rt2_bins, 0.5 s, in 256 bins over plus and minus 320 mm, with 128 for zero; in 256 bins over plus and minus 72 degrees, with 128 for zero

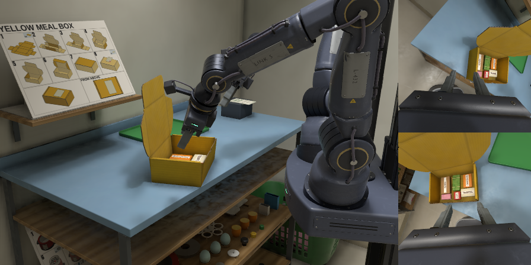R 387 -156 1031, 47 21 -86, 0 -97 -24, 57. L 456 176 1015, 42 -38 -82, 0 -91 42, 40. Base. Camera 256 1126 1346, 16 -94 -31, -99 -17 1

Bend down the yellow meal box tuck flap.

0 128 128 128 128 128 128 122 128 128 128 128 128 128 163 129 130 125
